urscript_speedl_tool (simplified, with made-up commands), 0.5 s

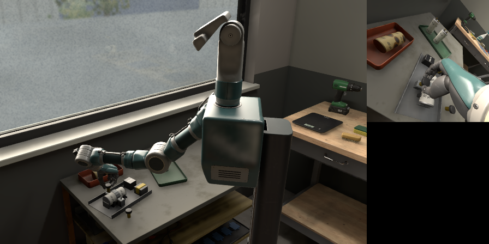R -329 901 1374, 0 100 1, 68 -1 73, 20, tips 14 28 124, 24 62 126, 6 64 125, -10 43 56, -22 42 51. Base. Camera 1800, 0 39 92, 100 -1 0

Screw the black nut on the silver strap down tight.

speedl(in_tool([-0.002, -0.003, 0.000, 0.01, 0.00, 0.08]), a=5)
rq_move(242)
set_thumb([0.000, -0.006, 0.002])
set_index([0.001, 0.006, 0.002])
set_middle([0.001, 0.001, 0.002])
set_ring([0.000, 0.000, 0.000])
set_little([0.000, 0.000, 0.000])
set_base([0.000, 0.000, 0.000])
